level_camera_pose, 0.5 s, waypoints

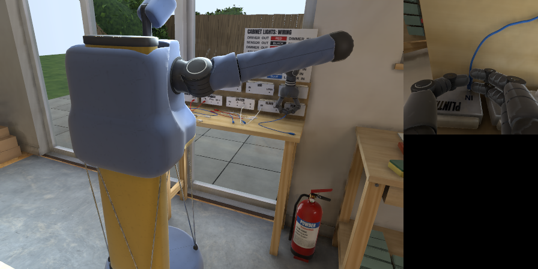R 534 479 1587, 4 99 11, -93 0 38, 1, tips 0 -14 160, 15 8 160, -15 12 161. Camera 1377, 1 37 93, 100 -1 0
R634620647504599511407500538001t500500500i500500500m500500500

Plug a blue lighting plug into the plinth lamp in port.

R635620649504599511407500538000t500518488i500487491m500484491
